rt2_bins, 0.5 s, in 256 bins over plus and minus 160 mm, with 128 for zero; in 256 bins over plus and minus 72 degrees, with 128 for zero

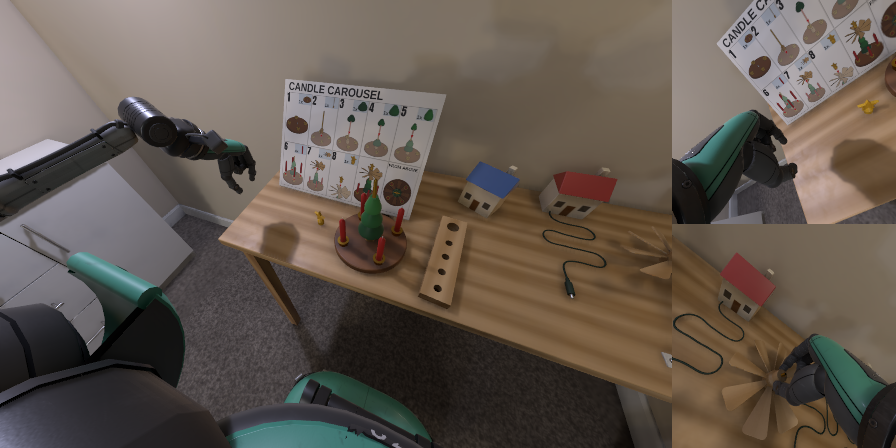R 610 -487 76, 4 -1 -100, 100 1 4, 5, tips 15 33 124, 15 62 125, 7 44 66, -10 41 58, -21 41 53. L 443 421 132, 0 0 -100, -100 0 0, 20, tips 15 -22 124, 15 -71 125, 7 -44 74, -10 -40 66, -21 -39 60. Base. Head 23 42. Camera 138 32 473, 58 29 -76, 38 -92 -6

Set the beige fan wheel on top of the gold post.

0 122 154 147 128 128 126 255 128 128 128 128 128 128 128 128 126 128 129 127 128 128 127 128 128 128 128 128 128 202 128 128 128 128 128 128 128 128 128 128 128 128 128 128 128 128 128 128 128 128
